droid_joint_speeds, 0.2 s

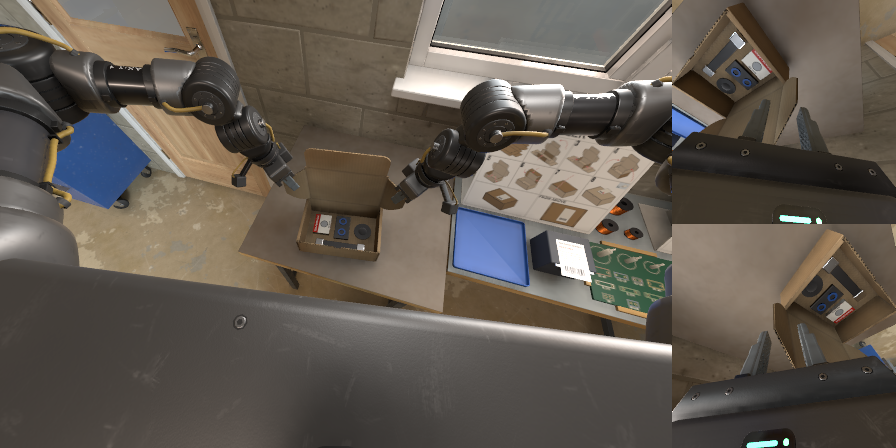R joints 91 28 -104 116 -64 -17 128, 494 -121 209, 22 22 -95, -73 68 -1, 38. L joints 90 39 -103 116 -62 -13 115, 502 184 209, 20 -24 -95, 76 65 0, 38. Torso joints 819. Base. Camera 115 8 725, 46 6 -89, 13 -99 0

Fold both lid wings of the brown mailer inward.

[0.04, 0.60, 0.16, -0.03, 0.38, 0.54, -1.57, 0.65, 0.08, 0.45, 0.13, -0.21, 0.24, 0.71, -1.53, 0.65, -0.002, 0.000, 0.000, 0.00]
